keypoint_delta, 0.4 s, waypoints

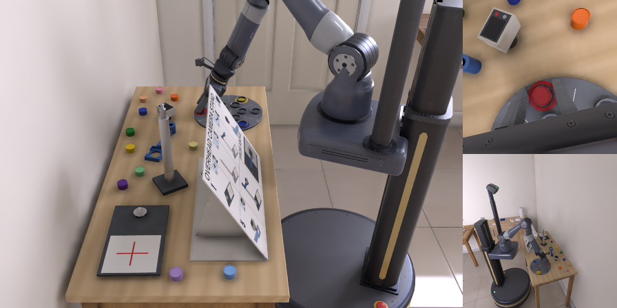R -114 863 1453, -52 85 1, 4 1 100, 40. Base. Camera 898, 0 60 80, 100 0 0

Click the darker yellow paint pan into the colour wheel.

R489466486503500494498500494 B500500500
